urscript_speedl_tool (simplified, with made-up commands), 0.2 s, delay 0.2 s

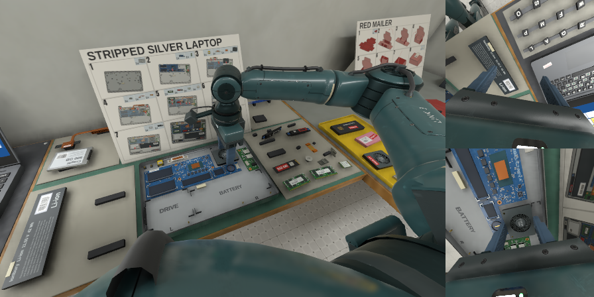R 9 377 349, 0 100 0, -35 0 94, 55. L -462 294 114, 0 100 0, -95 0 30, 92. Base. Head -20 46. Camera 404, 0 72 70, 100 0 0

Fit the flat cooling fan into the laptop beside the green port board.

right: speedl(in_tool([0.000, 0.000, -0.005, 0.00, 0.00, 0.00]), a=5)
right: rq_move(93)
left: speedl(in_tool([0.000, 0.000, 0.000, 0.00, 0.00, 0.00]), a=5)
left: rq_move(41)
set_base([0.000, 0.000, 0.00])
set_head([0.00, 0.00])
